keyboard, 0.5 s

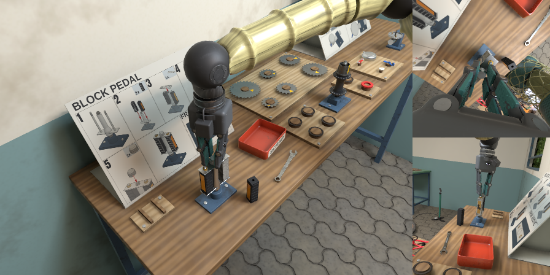R -14 511 515, 1 100 0, 94 0 -35, 18. Camera 667, -4 66 75, 100 6 0

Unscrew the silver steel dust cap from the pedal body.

> q56 x7
